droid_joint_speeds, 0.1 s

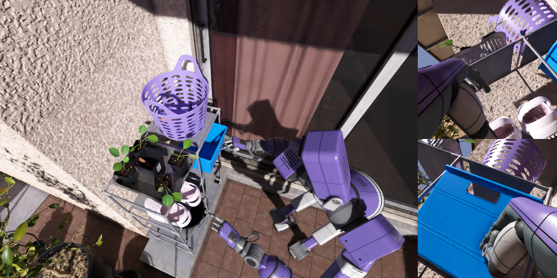R joints -12 15 50 127 30 12 16, 352 -507 780, 86 -35 -38, 35 -15 93, 0, tips 22 44 81, 18 46 124, 6 43 75, -10 40 66. L joints 81 22 -55 104 27 -5 20, 578 -142 830, 47 -78 -41, -22 34 -91, 68, tips 16 24 118, 21 -84 126, 5 -34 76, -9 -32 68. Torso joints 193. Camera 654 128 1826, -20 -56 -80, -92 40 -5

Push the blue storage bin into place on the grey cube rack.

[0.11, 0.15, 0.01, -0.14, 0.02, -0.04, 0.02, 1.00, 0.000, 0.000, 0.000, 0.000, 0.000, 0.000, 0.000, 0.000, 0.000, 0.000, 0.000, 0.000, 0.00, 0.00, 0.00, 0.00, 0.00, 0.00, 0.00, 0.29, 0.000, 0.000, 0.000, 0.000, 0.000, 0.000, 0.000, 0.000, 0.000, -0.004, -0.006, -0.011, 0.000]
